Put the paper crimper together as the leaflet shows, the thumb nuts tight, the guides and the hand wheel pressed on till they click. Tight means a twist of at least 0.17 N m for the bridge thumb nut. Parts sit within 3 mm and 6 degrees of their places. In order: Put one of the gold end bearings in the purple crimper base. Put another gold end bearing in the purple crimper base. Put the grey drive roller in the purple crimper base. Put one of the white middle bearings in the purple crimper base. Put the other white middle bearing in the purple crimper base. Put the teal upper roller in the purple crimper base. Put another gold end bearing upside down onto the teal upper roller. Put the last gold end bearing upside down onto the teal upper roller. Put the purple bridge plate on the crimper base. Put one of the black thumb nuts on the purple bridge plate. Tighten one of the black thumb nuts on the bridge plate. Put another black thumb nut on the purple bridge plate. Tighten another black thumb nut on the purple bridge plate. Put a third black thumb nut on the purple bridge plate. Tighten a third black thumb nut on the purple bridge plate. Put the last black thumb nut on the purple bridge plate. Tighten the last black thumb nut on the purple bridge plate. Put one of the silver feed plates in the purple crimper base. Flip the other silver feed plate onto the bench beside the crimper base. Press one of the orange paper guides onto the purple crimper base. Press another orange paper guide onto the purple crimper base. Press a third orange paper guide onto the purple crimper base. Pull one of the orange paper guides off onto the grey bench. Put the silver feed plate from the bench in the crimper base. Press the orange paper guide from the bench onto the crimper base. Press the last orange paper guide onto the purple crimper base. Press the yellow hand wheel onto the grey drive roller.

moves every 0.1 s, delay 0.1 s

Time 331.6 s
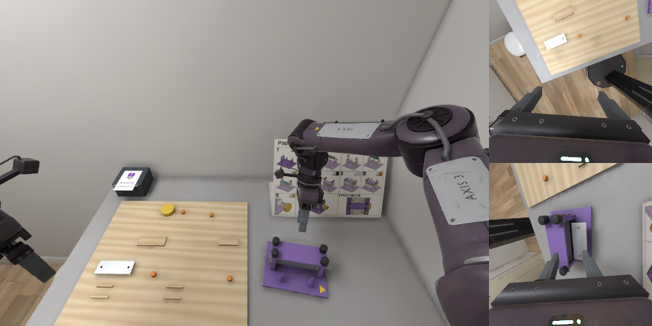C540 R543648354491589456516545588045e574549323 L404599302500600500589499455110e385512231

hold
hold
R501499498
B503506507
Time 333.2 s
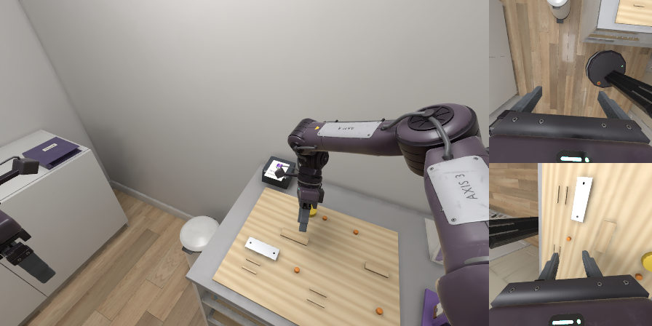C540 R544648354491589456516545588045e580549320 L404599301501600500589499455110e389512232

B509522527
B504510513
hold
hold
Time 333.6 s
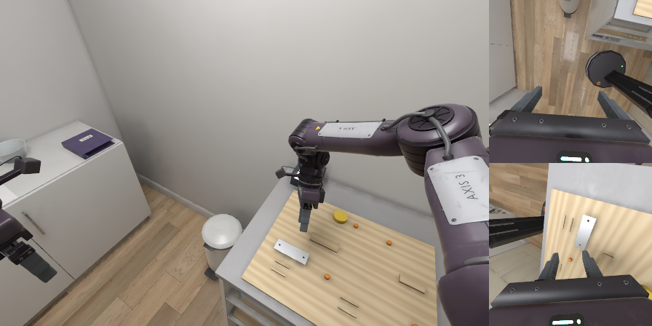C540 R545648354491589456516545588045e577549322 L405599302501600500589499455110e388512231

hold
hold
hold
hold
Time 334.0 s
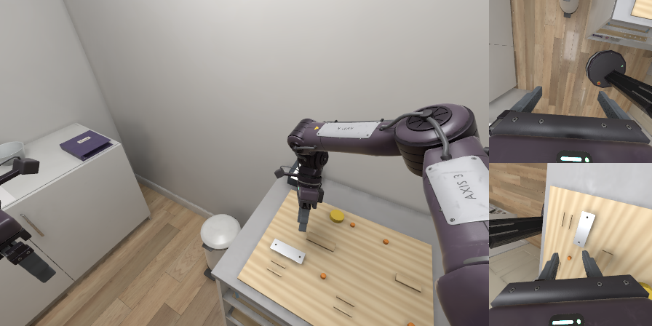C540 R543648354491589456516545588045e572549323 L403599302500600500589500455110e384512230

hold
hold
hold
R500495497503503499500
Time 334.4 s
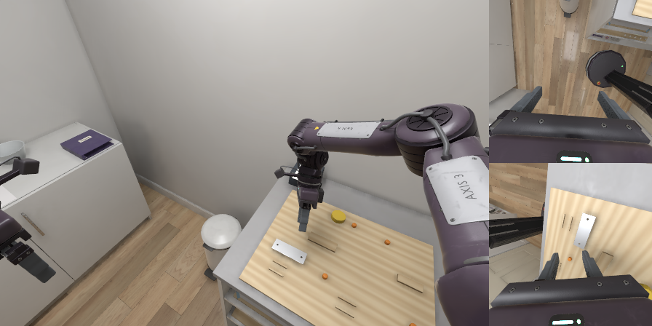C540 R543648354491589456516545588045e574549323 L404599302501600500589499455110e385512230

R496491496508506497505
R494495496514511495500
R493505495519515494509
R492522495520516493500
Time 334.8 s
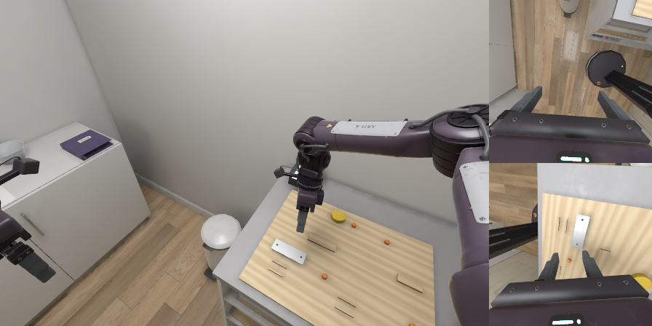C540 R541647353492595471529530591045e583547318 L404599302501600500589499455110e385512230

R492538496519516493507
R494548497515513494500e496519503
R496549497510509495500e489523507
R498540498506505497500e489525506
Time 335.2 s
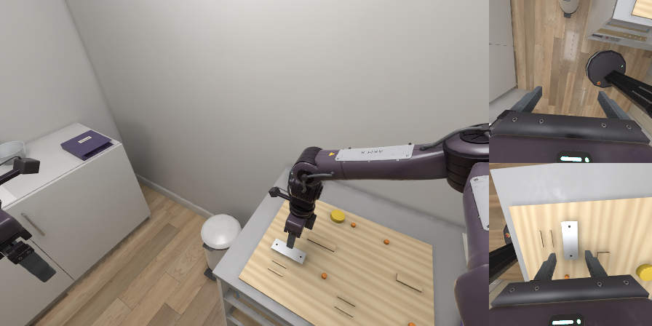C540 R538664352498600497550503587056e589553316 L403599302500600500589499455110e385512231

R500527498e493519503
R501513498
R501504498
hold
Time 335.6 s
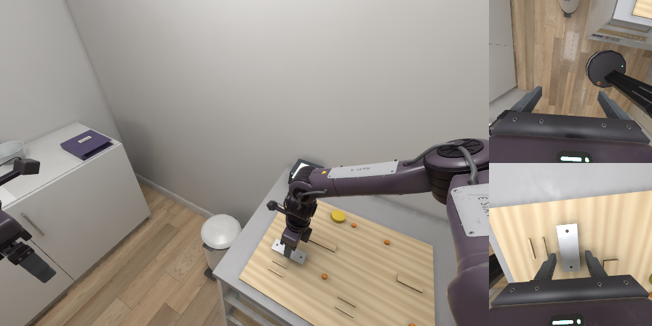C540 R538675351500600500552500585056e587560317 L404599302500600500589499455110e385512231

hold
hold
hold
hold
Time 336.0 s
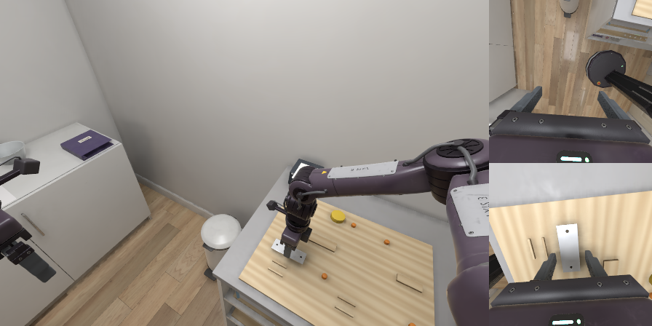C540 R538675352500600500552500585056e587560317 L404599302500600500589499455110e385512231

R500499500
hold
hold
hold
R498506499500499500500
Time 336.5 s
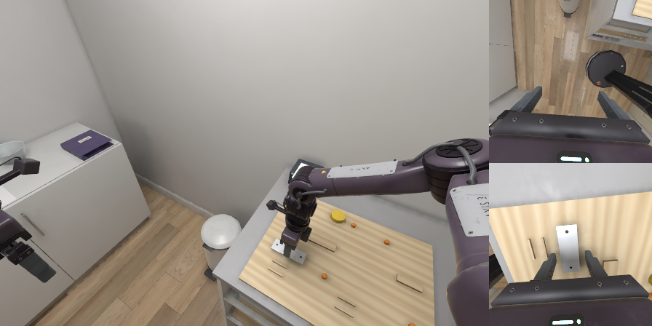C540 R538675352500600500552500585056e587560317 L404599302500600500589499455110e385512231

R497512499499499500500
R498514499
R499511499
R500506499
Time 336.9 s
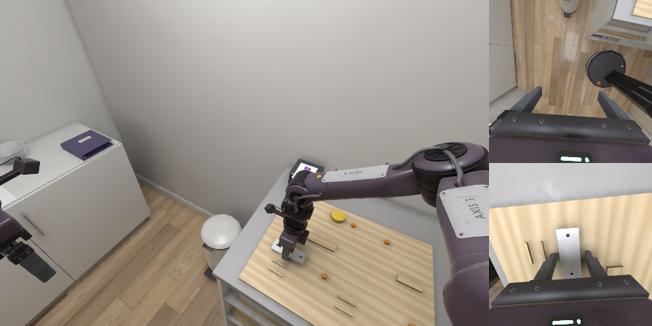C540 R537680352500600499551501586056e584563318 L404599302500600500589499455110e385512231

hold
hold
R501499498500500500480
hold
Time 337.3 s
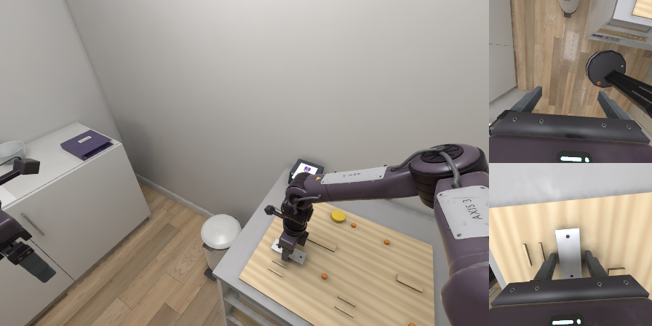C540 R537681352500600499552500586056e584564318 L404599302500600500589499455110e385512231

hold
hold
hold
hold
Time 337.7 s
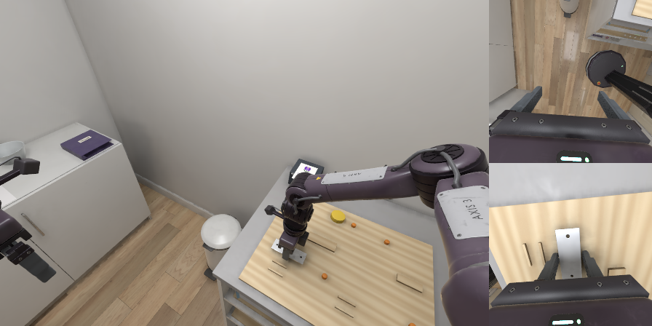C540 R537681352500600499552501586042e584564318 L404599302500600500589499455110e385512231

hold
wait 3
R500487499
R500472499
R500457499
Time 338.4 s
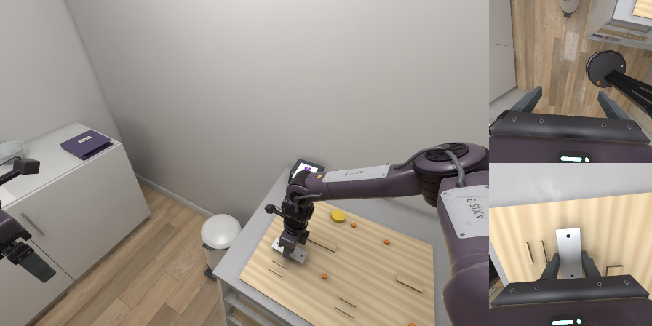C540 R537677352500600500552500586041e585563318 L404599302500600500589499455110e385512231

R501447499e512475495
R506443500501499500500e515474492 Le501500503
R515447500502498499500e519478487
R534464502506495497500e528487479
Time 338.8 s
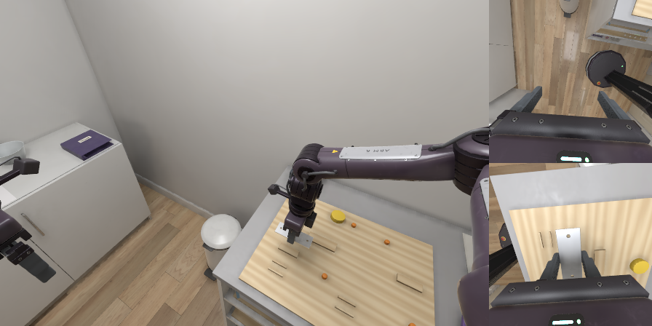C540 R539654352500600501551499586041e592553314 L404599302501600500589499455110e385512231

R551482505511491495500e535495471
R559494506513490495500
R561498506514490495500
R560499506514490494500
